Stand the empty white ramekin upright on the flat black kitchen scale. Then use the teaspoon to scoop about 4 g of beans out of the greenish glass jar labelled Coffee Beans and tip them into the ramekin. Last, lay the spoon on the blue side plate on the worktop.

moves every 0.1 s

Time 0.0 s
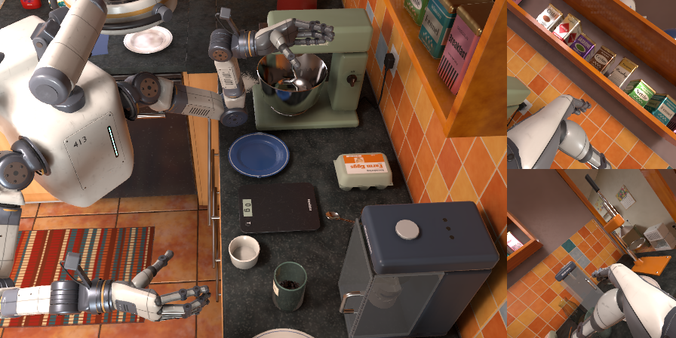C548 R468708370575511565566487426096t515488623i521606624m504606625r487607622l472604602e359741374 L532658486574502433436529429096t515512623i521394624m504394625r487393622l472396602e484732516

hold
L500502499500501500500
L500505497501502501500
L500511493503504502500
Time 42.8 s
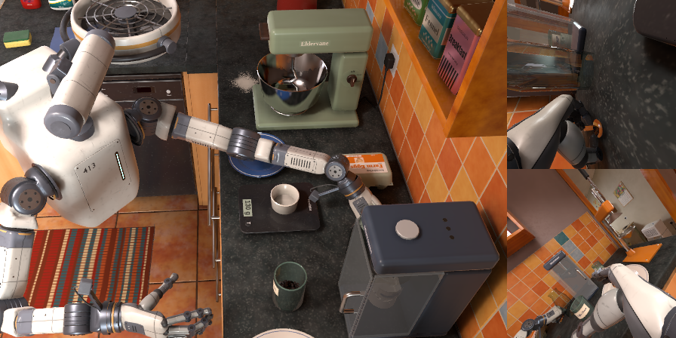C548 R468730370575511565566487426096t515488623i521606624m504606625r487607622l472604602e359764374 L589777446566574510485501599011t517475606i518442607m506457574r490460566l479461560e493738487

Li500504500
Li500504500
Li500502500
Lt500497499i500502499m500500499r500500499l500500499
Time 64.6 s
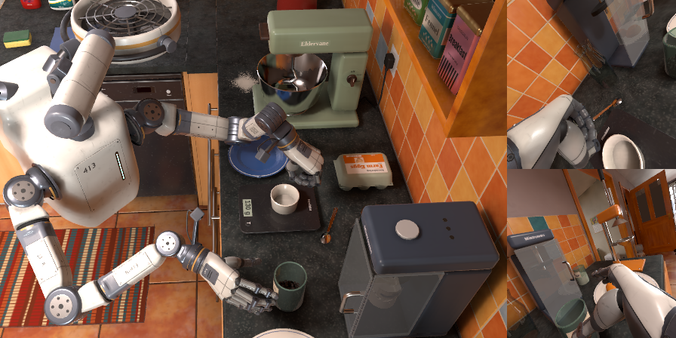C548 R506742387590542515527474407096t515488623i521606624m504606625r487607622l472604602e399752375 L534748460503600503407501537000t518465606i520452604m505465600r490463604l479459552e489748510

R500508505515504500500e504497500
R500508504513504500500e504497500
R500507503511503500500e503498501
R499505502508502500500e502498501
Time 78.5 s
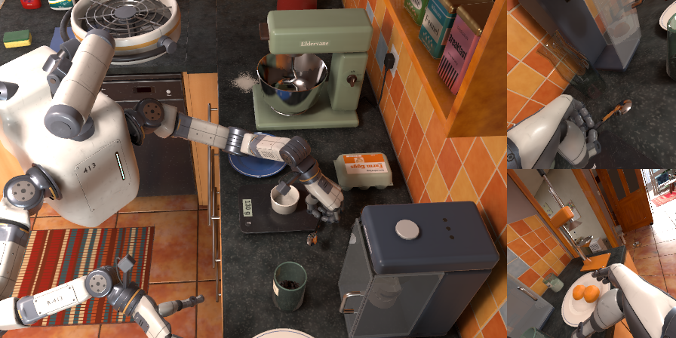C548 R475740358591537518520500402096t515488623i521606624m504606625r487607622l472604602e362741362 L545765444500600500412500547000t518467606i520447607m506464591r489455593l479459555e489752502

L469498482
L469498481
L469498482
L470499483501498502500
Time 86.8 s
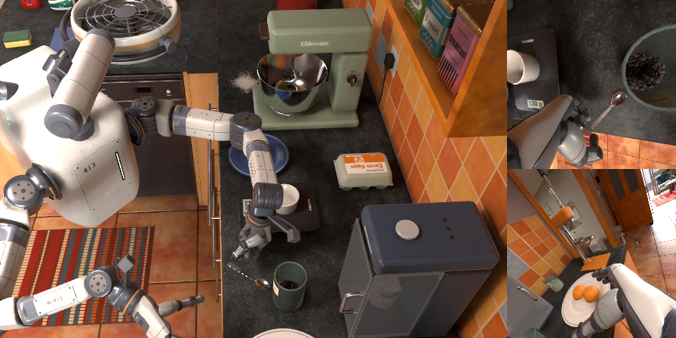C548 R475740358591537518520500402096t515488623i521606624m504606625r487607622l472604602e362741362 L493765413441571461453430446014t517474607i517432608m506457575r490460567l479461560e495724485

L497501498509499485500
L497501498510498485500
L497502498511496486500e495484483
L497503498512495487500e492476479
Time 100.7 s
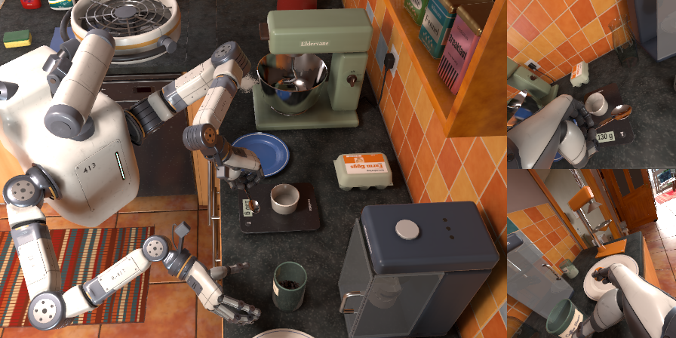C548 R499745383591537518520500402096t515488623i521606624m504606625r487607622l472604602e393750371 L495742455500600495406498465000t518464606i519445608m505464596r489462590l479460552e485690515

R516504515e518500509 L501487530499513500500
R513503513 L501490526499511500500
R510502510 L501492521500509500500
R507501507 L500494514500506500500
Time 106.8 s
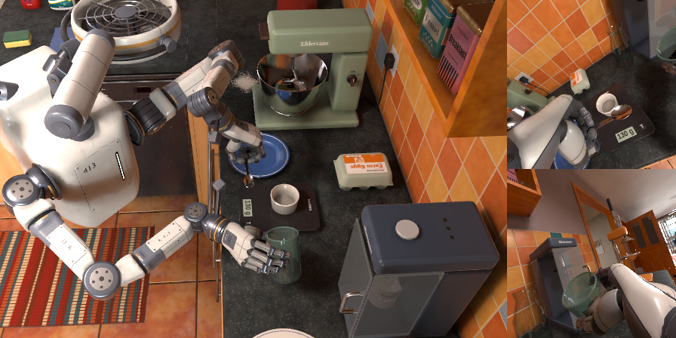C548 R517741407596529495512445417067t515506624i520588625m503588625r487588622l472584609e416748387 L496737468498600493401498486000t518464606i519445608m505464596r489462590l479460552e480702534

R498499516482501496500
R497503515482502496500
R497505514482502496500
R496507513482501496500t500530496i501483499
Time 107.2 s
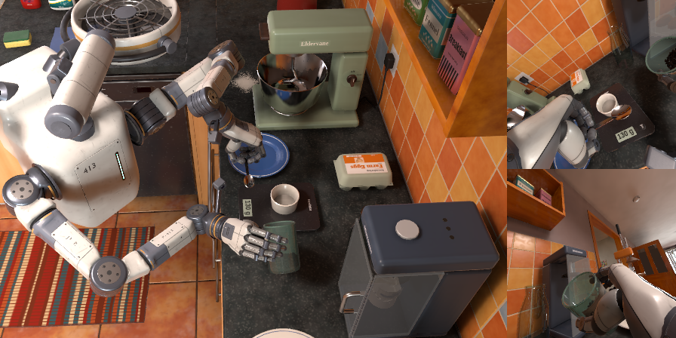C548 R516742413597520485506424435067t516506624i520588625m503588625r487588622l472584609e418749391 L496737468499600493401498486000t518464606i519445608m505464596r489462590l479460552e480702534

R496508513482501496500 L500500500
R496508513484501496500e499511508
R496507514486501497500e498515510 L501500500
R496506515488501497500e498514510 L504500498501500501500
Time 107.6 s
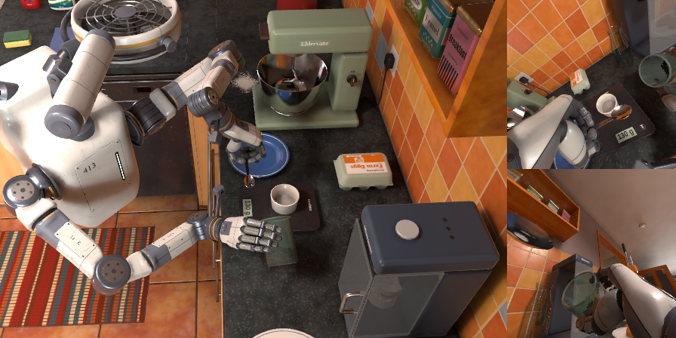C548 R514745419597510480500411454067t516506624i521588625m504588625r487588622l472584609e418753394 L496737468498600493401497486000t518464606i519445608m505464596r489462590l479460552e480702534

R497504515490500497500e498513510 L509501496502500501500
R497503514492500498500e498511509 L516502493503500500500
R497502512494501499500e499508508 L521503489504500500500
R498501508495501499500e499506506 L520503487505500501500
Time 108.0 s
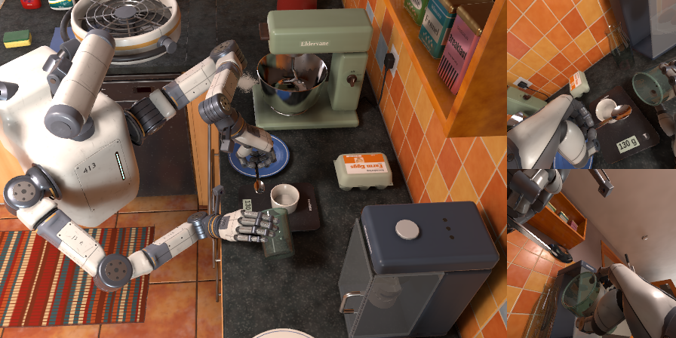C548 R512746424597506478497407464067t516506624i521588625m504588625r487588622l472584609e417758398 L502737465497600498401497486000t518464606i519444608m505464596r489462590l479460552e482699530

R499501505497500499500e499505504 L517504488504500500500
L511503491
L505502495
L501501497500500500500
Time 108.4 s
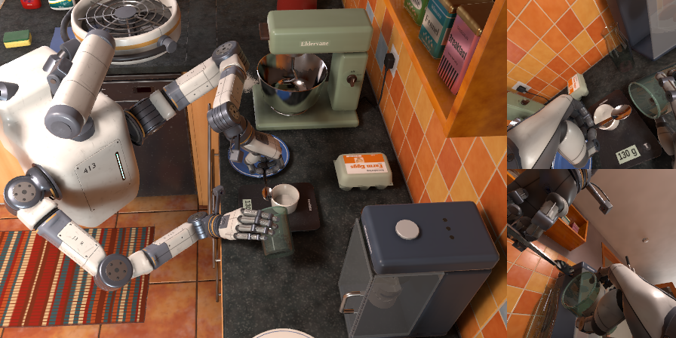C548 R512747426597504478497406466067t516506624i521588625m504588625r487588622l472584609e417760399 L507739461497600501401497485000t518464606i519444608m505464596r489462590l479460552e484697525

hold
hold
hold
hold
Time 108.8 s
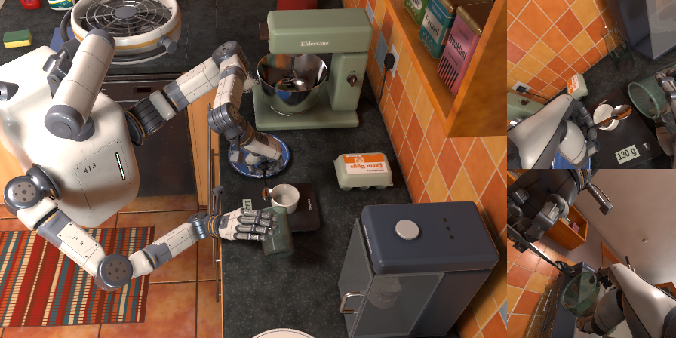C548 R512747426597504478497406466067t516506624i521588625m504588625r487588622l472584609e417760399 L507739461497600502401497485000t518464606i519444608m505464596r489462590l479460552e484697525

hold
hold
R500499500499500500500
R500498501498500500500
R500497501498500500500
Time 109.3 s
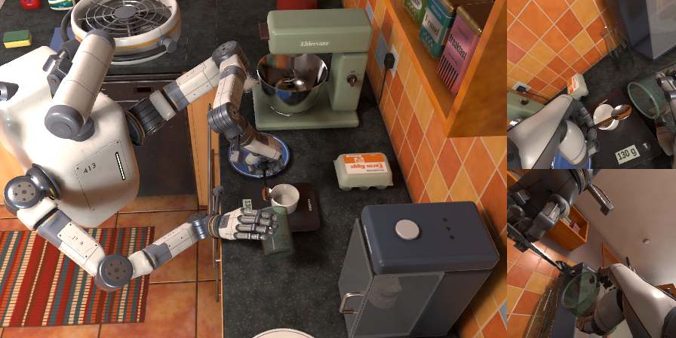C548 R512746426597504478497405468067t516506624i521588625m504588625r487588622l472584609e417759399 L507739461497600502401497485000t518464606i519444608m505464596r489462590l479460552e484697525

R500497501497500500500e498503501
R499496500496500499500t499530496m501491499e496505500
R499496501496500499500e497504500
R500496501496500499500
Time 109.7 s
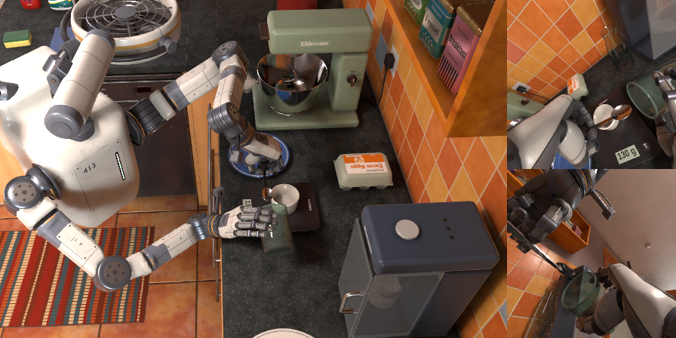C548 R512745426597502478496404473067t515506624i521587625m504588625r487588622l472584609e416761399 L507739461497600502401497485000t518464606i519444608m505464596r489462590l479460552e484697525

R500496501496500499500
R500495500496500499500
R500495501495500499500
R500496501496500500500
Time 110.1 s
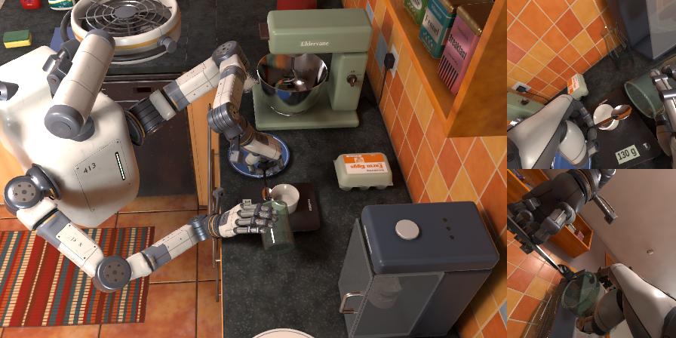C548 R512743426597500478495403478067t515506624i522587625m504588625r487588622l472584609e416760398 L507739461497600502401497485000t518464606i519444608m505464596r489462590l479460552e484697525

R499497501497500500500
R499497500498500499500
R500498500498500499500
R500499500499500500500
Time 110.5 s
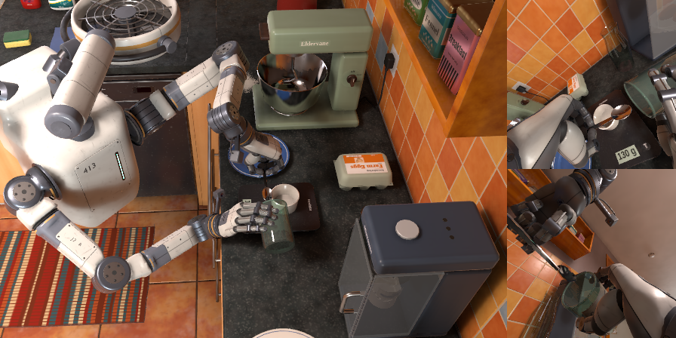C548 R512742427597498478494402482067t515506624i522587625m504588625r487588622l472584609e416759397 L507739461497600502401497485000t518464606i519444608m505464596r489462590l479460552e484697525

hold
R500499500
hold
hold
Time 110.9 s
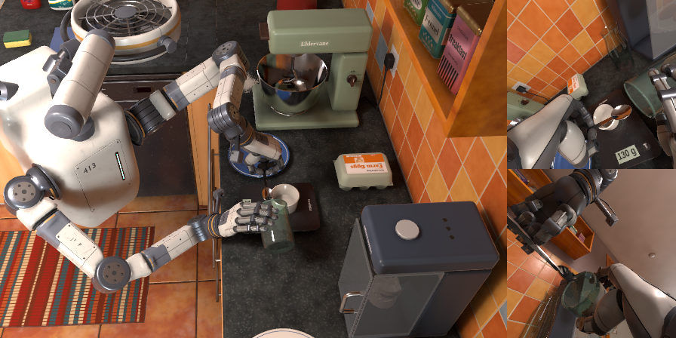C548 R512742427597499478494402481067t515506624i522587625m504588625r487588622l472584609e416759397 L507739461497600502401497485000t518464606i519444608m505464596r489462590l479460552e484697525

Rt502533495i499483499m500491499r500496500l500499500
hold
hold
hold
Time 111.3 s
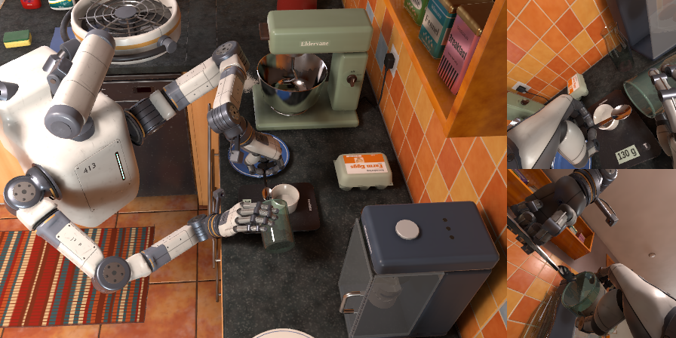C548 R512742427597499478494402481067t517506624i521588625m504588625r487588622l472583609e416759397 L507739461497600502401497485000t518464606i519444608m505464596r489462590l479460552e484697525

hold
hold
hold
hold
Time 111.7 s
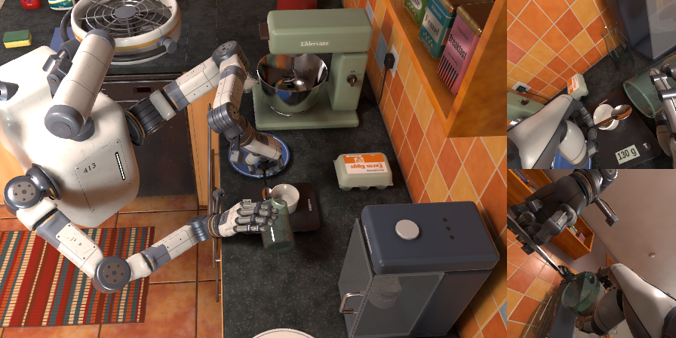C548 R512742427597499478494402481067t517506624i521588625m504588625r487588622l472583609e416759397 L507739461497600502401497485000t518464606i519444608m505464596r489462590l479460552e484697525

hold
L501500498502501499500
L502501495504502498500
L504503491507504496500
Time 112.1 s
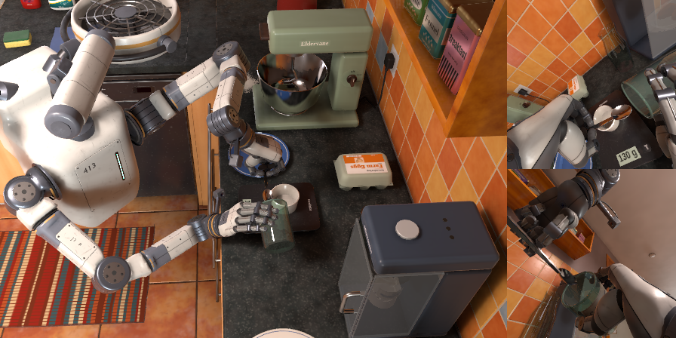C548 R512742427597499478494402481067t517506624i521588625m504588625r487588622l472583609e416759397 L508739460499600506401500487000t518464606i519444608m505464596r489462590l479460552e484696523

L506503488509505494500
L506504486509505494500
R500499500499500500500 L506505486507505495500
L505505487503505497500
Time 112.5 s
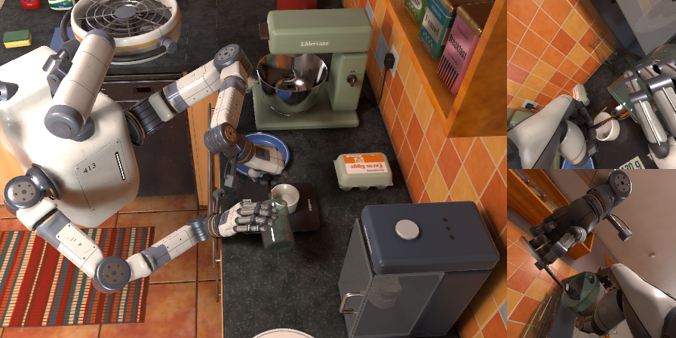C548 R512742427597499478494402482067t517506624i521588625m504588625r487588622l472583609e416759397 L511741454508598518400509496000t518464606i519444608m505464596r489462590l479460552e486692514

R500499501498500499500 L504505488499504499500
R500498501497500499500 L504505489497503500500
L504505491497503500500
R499498500498500500500 L502504493497502500500
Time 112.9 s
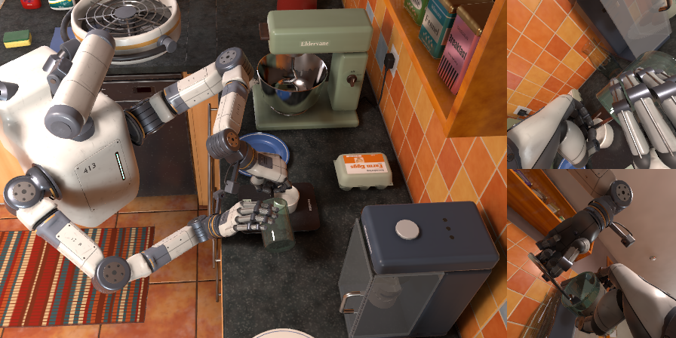C548 R512741427597497478494401484067t517506624i521588625m504588625r487588622l472583609e416759397 L513744450509599514400509500000t518464606i519444608m505464596r489462590l479460552e487693512

R499498501497500500500 L501502496498501500500
R500498501497500500500 L501501498
R500498501498500499500 Lm500501501r501503500
R500498501498500499500
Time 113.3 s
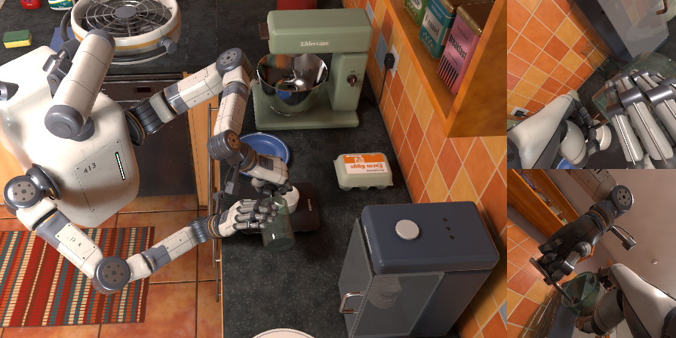C548 R512740427597496478493401488067t517506624i521588625m504588625r487588622l472583609e416758396 L513744449509599513400509501000t518464606i519444608m505464597r490464591l479460552e487693511

R500498501497500500500e498502500 Lm500501501
R500498500497500500500e497504500 Lm500500502r500501501
Re497504500 Lr500500502
R500499500
